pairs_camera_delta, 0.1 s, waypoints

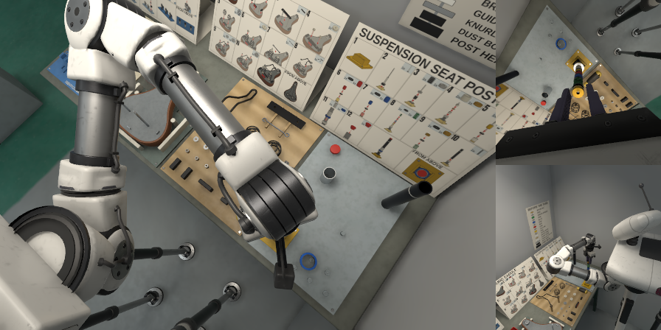R 54 106 499, 11 30 95, -95 32 0, 29. Base. Camera 790, -9 -31 -95

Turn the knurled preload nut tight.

position x=+0 y=+0 z=+0 rotation rx=+0.0 ry=+0.0 rz=+0.1 grip=-29 | base forward=+0 left=+0 turn_left=+0.0
